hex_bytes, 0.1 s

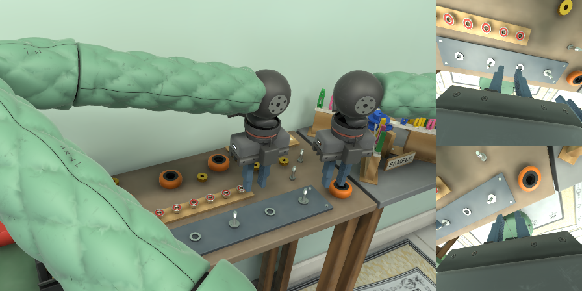R 279 576 710, 0 100 1, 97 0 24, 24. L 108 574 689, 0 100 0, 90 0 43, 24. Camera 667, 3 57 82, 100 -6 0

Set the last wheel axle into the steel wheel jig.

7498BE8487F37EB70DC7D87B91881481081080BC7D
